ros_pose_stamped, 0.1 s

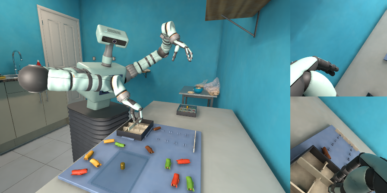R 488 -167 57, 2 5 -100, 99 15 3, 0, tips 12 33 105, 18 44 106, 3 45 105. L 561 159 346, 0 0 -100, -100 0 0, 81, tips 13 10 103, 18 -89 104, 3 -90 105. Camera 868 -657 329, -55 80 -24, 82 57 2
right_pose: {position: {x: 0.4877, y: -0.1672, z: 0.0568}, orientation: {x: -0.650, y: -0.759, z: -0.026, w: 0.008}}
right_gripper: {position: 0.0000}
right_thumb: {thumb_x: 0.0123, thumb_y: 0.0332, thumb_z: 0.1051}
right_index: {index_x: 0.0180, index_y: 0.0436, index_z: 0.1059}
right_middle: {middle_x: 0.0035, middle_y: 0.0454, middle_z: 0.1053}
left_pose: {position: {x: 0.5612, y: 0.1590, z: 0.3462}, orientation: {x: -0.707, y: 0.707, z: 0.000, w: 0.001}}
left_gripper: {position: 0.0806}
left_thumb: {thumb_x: 0.0127, thumb_y: 0.0103, thumb_z: 0.1033}
left_index: {index_x: 0.0178, index_y: -0.0890, index_z: 0.1043}
left_middle: {middle_x: 0.0034, middle_y: -0.0895, middle_z: 0.1053}

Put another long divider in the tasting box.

right_pose: {position: {x: 0.4878, y: -0.1655, z: 0.0532}, orientation: {x: -0.650, y: -0.759, z: -0.026, w: 0.008}}
right_thumb: {thumb_x: 0.0133, thumb_y: 0.0404, thumb_z: 0.1027}
right_index: {index_x: 0.0174, index_y: 0.0386, index_z: 0.1044}
right_middle: {middle_x: 0.0036, middle_y: 0.0431, middle_z: 0.1043}
left_pose: {position: {x: 0.5614, y: 0.1594, z: 0.3459}, orientation: {x: -0.707, y: 0.707, z: 0.000, w: 0.001}}
